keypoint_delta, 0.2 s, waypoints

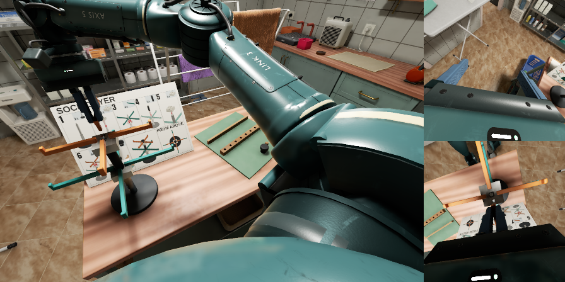R -283 245 344, 11 97 -23, -91 0 -41, 8. L -560 226 -138, -62 63 46, 59 0 81, 110. Base. Head -43 44. Camera 553, 0 69 72, 100 0 0

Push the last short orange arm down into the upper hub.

R505505495491500496505500504 L500500500 B500500500
